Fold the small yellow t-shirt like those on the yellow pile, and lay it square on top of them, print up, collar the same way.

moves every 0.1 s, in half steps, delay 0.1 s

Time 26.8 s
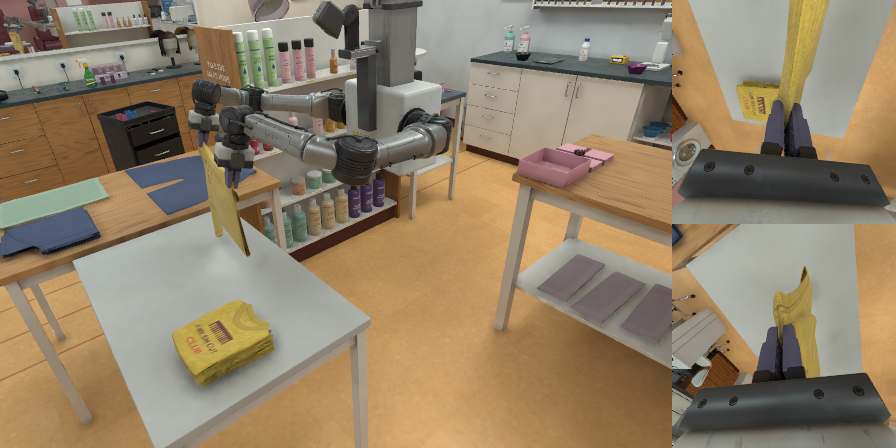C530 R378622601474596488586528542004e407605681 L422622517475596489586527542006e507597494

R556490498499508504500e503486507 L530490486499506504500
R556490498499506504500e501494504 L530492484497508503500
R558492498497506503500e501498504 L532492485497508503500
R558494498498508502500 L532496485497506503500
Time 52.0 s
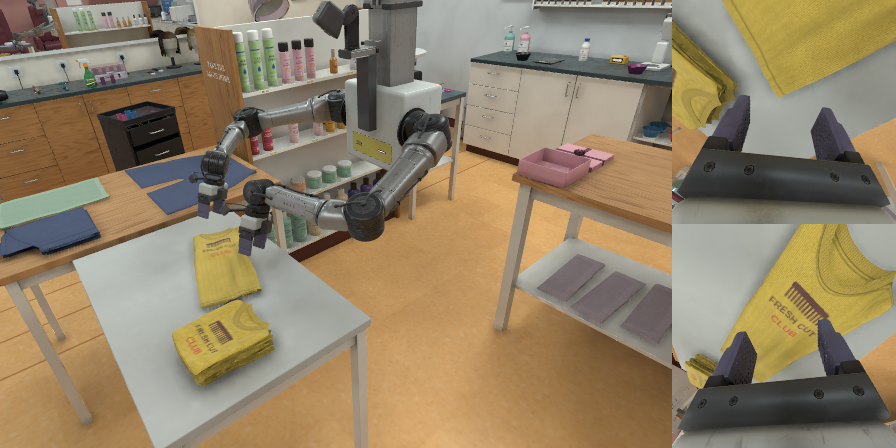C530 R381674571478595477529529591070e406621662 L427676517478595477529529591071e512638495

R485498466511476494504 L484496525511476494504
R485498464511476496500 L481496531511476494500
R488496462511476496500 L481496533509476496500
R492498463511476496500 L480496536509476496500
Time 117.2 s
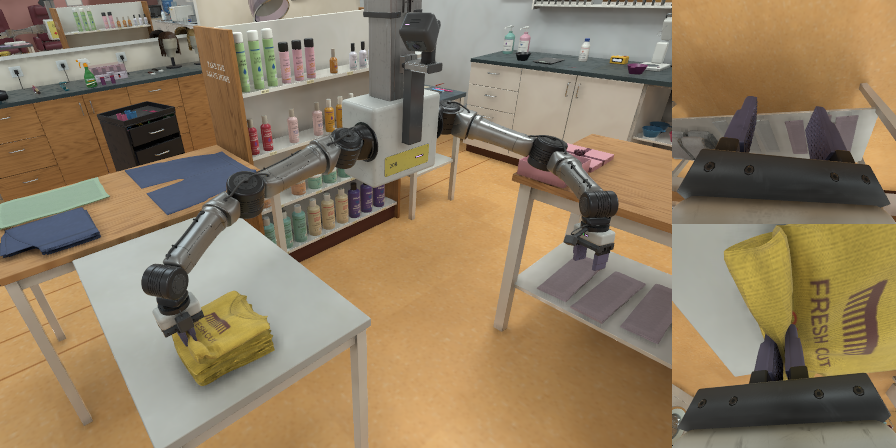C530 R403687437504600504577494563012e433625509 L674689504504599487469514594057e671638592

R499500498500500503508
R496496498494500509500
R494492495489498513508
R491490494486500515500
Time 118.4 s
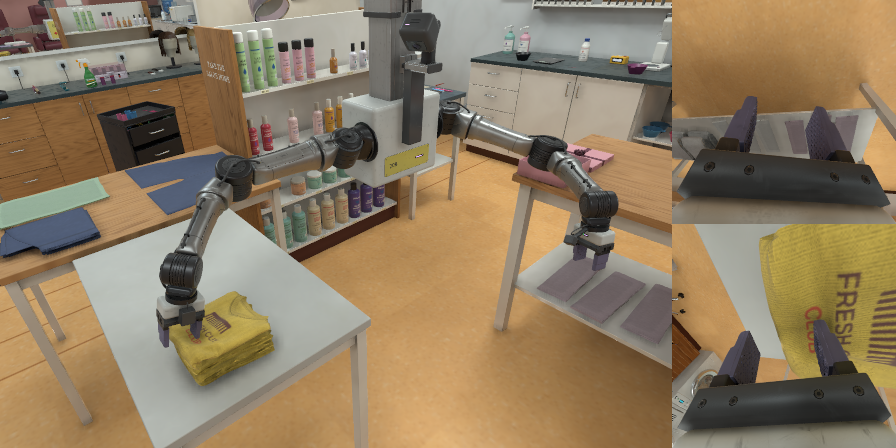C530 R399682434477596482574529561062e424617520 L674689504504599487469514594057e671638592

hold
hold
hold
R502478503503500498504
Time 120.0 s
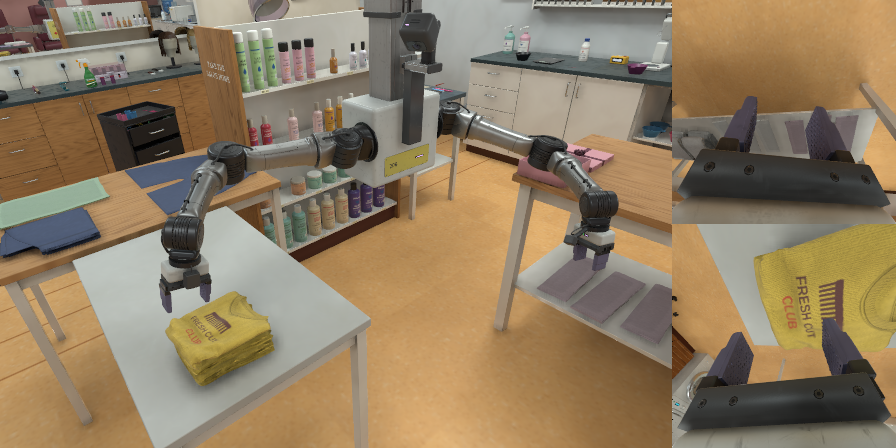C530 R404664446485598488576520562079e417610533 L674689504504599487469514594057e671638592

R517488554505500494500
R518488559505500494500e482488550
R517490564505500494504
R517490569505500494500
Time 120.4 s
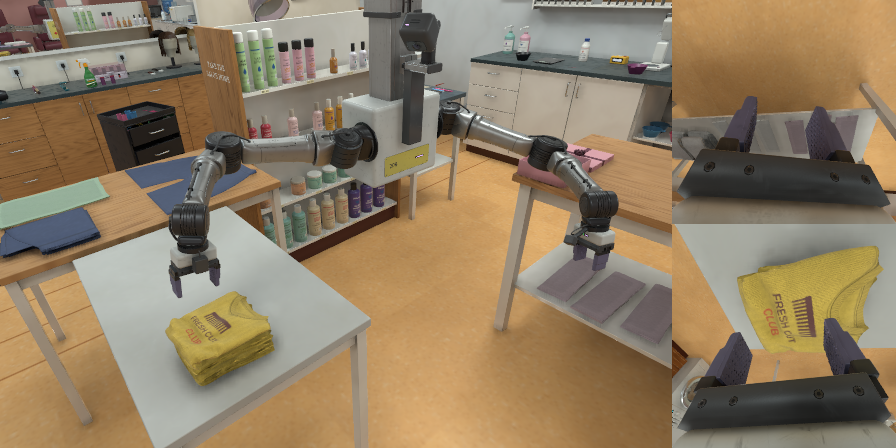C530 R408661457488599491576515563082e413606542 L674689504504599487469514594057e671638592

R518490573505500494500
R522492578505500494500
R521494581505500494504
R520494586505500494500
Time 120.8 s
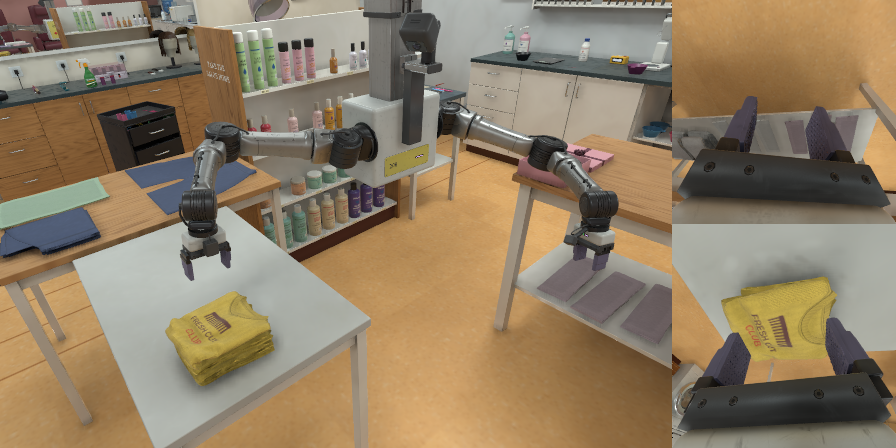C530 R412659474493600495577509563090e409601559 L674689504504599487469514594057e671638592

R520494589505500494500
R522494595505500494500e496490584
R524496599505500494504
R525498603505500494500
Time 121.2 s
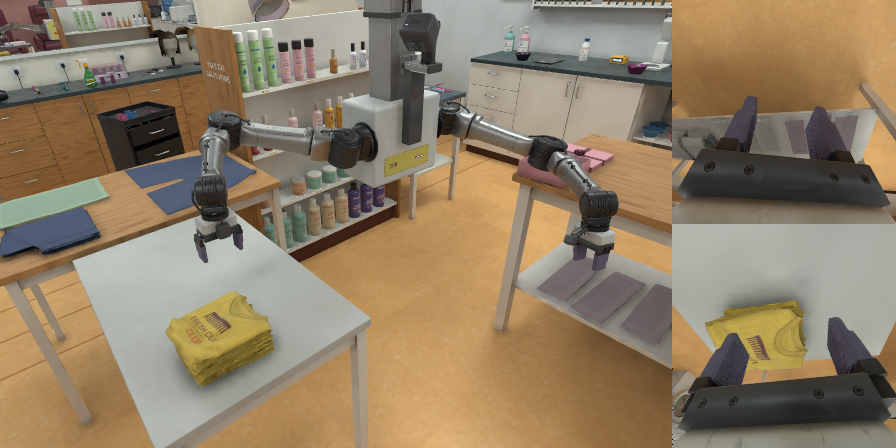C530 R416658490496600497577505563090e408599572 L674689504504599487469514594057e671638592

R524498599505500494500
R515498563
hold
R500500500
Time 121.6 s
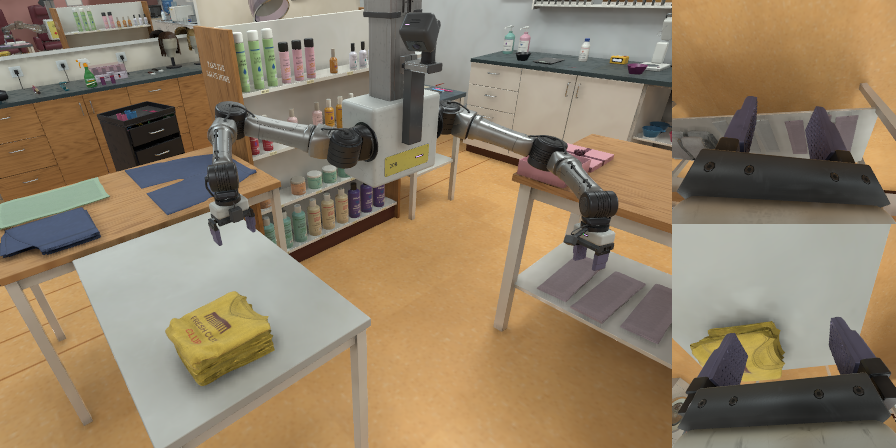C530 R421657509500600500577500563094e410597588 L674689504504599487469514594057e671638592

hold
hold
hold
hold
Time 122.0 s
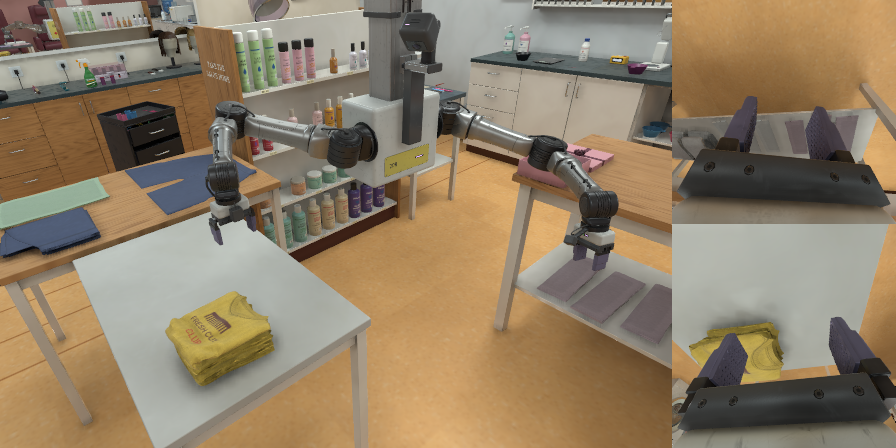C530 R421657509500600500577500563094e410597589 L674689504504599487469514594057e671638592

hold
hold
hold
hold
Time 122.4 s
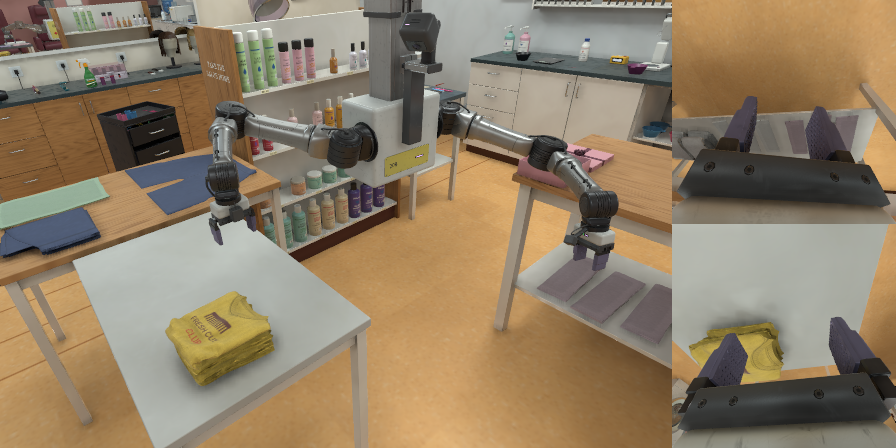C530 R421657509500600500577500563094e410597589 L674689504504599487469514594057e671638592

hold
hold
hold
hold
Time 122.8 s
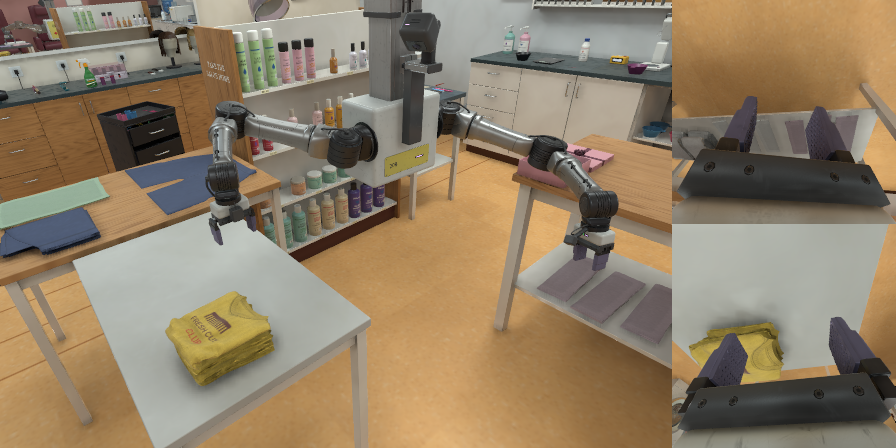C530 R421657509500600500577500563094e410597589 L674689504504599487469514594057e671638592

hold
hold
hold
hold
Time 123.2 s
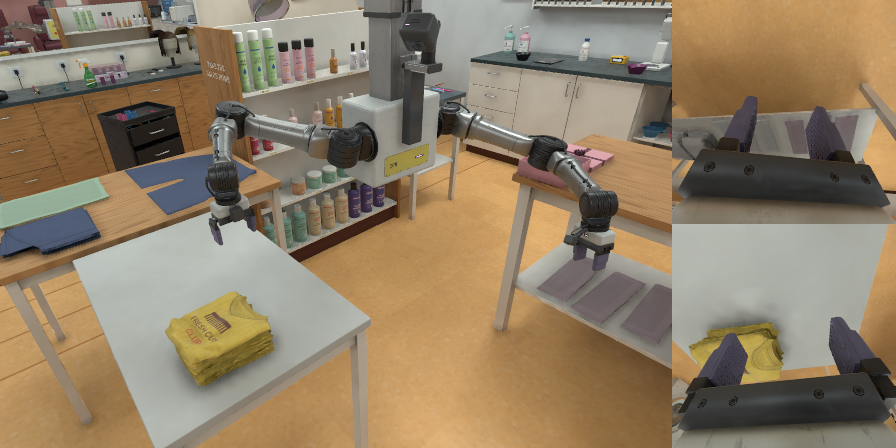C530 R421658509500600500577500563094e410597589 L674689504504599487469514594057e671638592

done
